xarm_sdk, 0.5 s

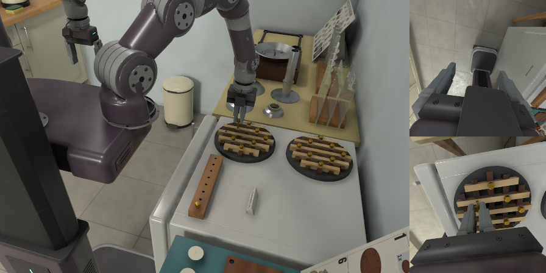R 438 -398 75, 0 1 -100, 1 -100 -1, 12. L 387 147 231, 0 0 -100, 0 -100 0, 94. Base. Camera -475 -504 704, 76 19 -62, 27 -96 3
right.set_servo_cartesian([437.6, -397.7, 75.4, -179.6, 0.2, 0.7])
right.set_gripper_position(107)
left.set_servo_cartesian([387.0, 146.8, 231.3, -180.0, 0.1, 0.0])
left.set_gripper_position(850)
base.move(0.0, 0.0, 0.0)

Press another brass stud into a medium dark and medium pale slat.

right.set_servo_cartesian([437.6, -397.7, 48.4, -179.7, 0.1, 0.7])
right.set_gripper_position(0)
left.set_servo_cartesian([386.9, 147.1, 231.2, -180.0, 0.0, 0.0])
base.move(-0.1, -0.1, 0.0)
